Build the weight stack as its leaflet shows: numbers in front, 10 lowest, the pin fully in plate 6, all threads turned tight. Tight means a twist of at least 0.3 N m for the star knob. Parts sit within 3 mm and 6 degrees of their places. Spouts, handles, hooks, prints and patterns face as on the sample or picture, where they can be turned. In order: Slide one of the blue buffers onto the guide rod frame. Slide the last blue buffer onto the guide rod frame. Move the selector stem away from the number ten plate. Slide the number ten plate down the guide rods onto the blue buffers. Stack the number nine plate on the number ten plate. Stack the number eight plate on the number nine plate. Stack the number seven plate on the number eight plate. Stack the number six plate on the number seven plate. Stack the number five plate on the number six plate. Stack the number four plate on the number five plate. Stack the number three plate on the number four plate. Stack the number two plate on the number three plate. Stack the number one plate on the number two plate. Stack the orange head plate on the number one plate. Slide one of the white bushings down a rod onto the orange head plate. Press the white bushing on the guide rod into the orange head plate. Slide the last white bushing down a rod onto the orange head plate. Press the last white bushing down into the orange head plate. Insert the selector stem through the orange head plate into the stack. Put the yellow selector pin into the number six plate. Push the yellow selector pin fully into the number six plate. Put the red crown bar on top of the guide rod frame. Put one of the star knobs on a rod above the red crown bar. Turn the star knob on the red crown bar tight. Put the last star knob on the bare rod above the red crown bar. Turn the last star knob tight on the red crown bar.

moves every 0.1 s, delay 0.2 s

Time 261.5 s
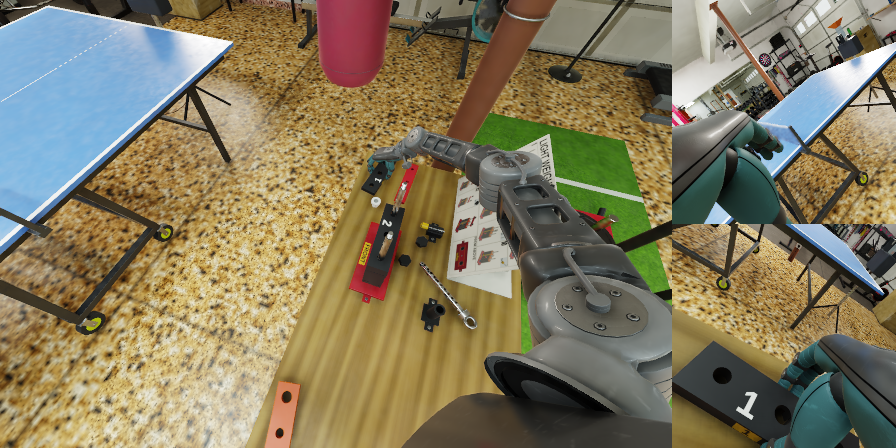C560 R544685417500600499415501553050t515514624i524578625m506578625r490540560e586594331 L380597235473592528565539434096t515512623i521394624m504394625r487393622e418585117 E455560

R500458499501495501500
R500449496501489501500t504545485r500501498
R499451491500484501500
R498462487499481500500
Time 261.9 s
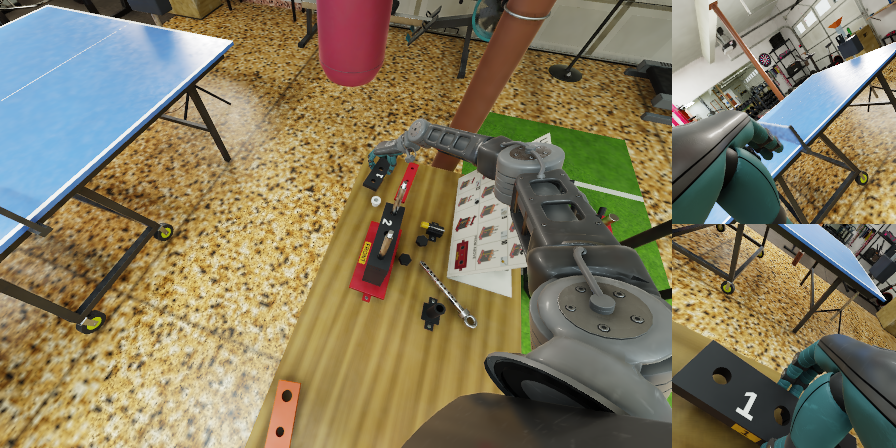C560 R544676415500600500413500549050t515514624i524578625m507578625r490541557e591589331 L380596235473592528565539434096t515512623i521394624m504394625r487393622e418585117 E455560

R497471486500480500500
R498474486500480500500
R499474487500480500500e503490502
R499475487500480500500e502491502
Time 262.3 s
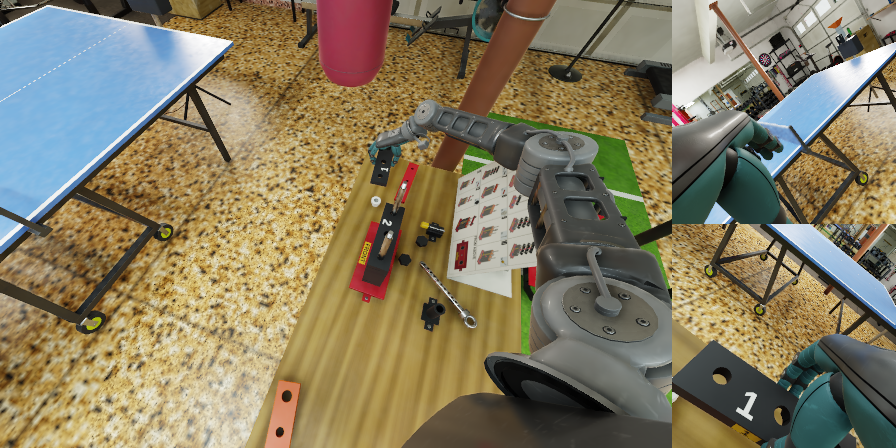C560 R543662410500600500403500525050t515514624i524578625m507578625r490542556e598582330 L380597235473592528565539434096t515512623i521394624m504394625r487393622e418585117 E455560

R498474486500480501500e502492502
R498475485499480500500e501494501
R498474486500480500500e501493501
R498475486500480500500e500494502
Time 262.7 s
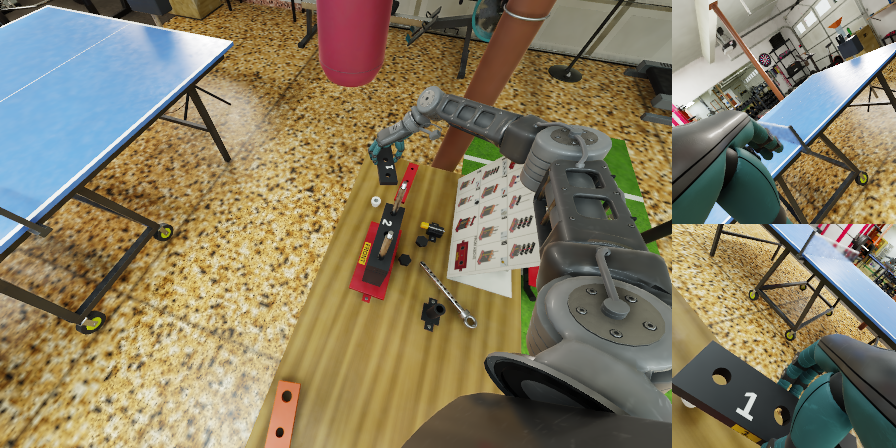C560 R543654403500600500400500496050t515514624i524578625m507578625r490542556e600579330 L380597235473592528565539434096t515512623i521394624m504394625r487393622e418585117 E455560

R498475486500480500500e500494501
R498475486500480500500e498494503
R498474486500480500500
R499474486499480500500
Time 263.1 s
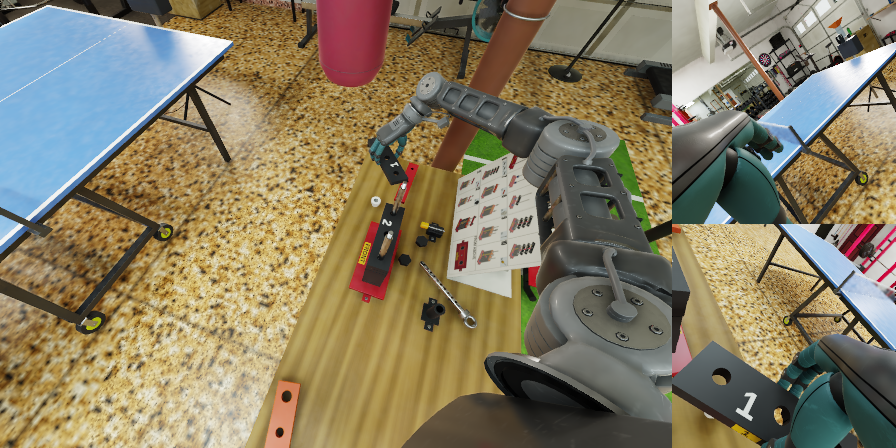C560 R542646398500600500404500472050t515514624i524578625m507578625r490542556e600577330 L380597235473592528565539434096t515512623i521394624m504394625r487393622e417585117 E455560

R499474486499480500500t506545485r499501500
R498475486500480500500
R498475485500480500500
R498475485500480500500
